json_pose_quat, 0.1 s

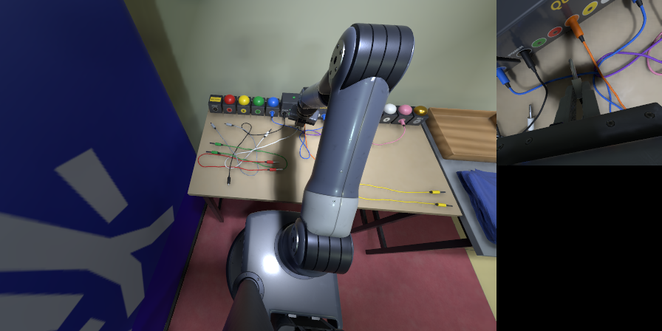R 588 -24 69, 29 -5 -95, -23 -97 -1, 12. Base. Head 5 62. Camera 6 159 729, 47 4 -88, 9 -100 0
{"arm": {"position": [0.588, -0.024, 0.069], "rotation": [0.010, 0.982, -0.116, 0.150], "gripper": 0.012}, "base": [0.000, 0.000, 0.000], "head": [0.087, 1.080]}

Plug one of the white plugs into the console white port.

{"arm": {"position": [0.594, -0.086, 0.069], "rotation": [0.003, 0.985, -0.055, 0.163], "gripper": 0.000}}
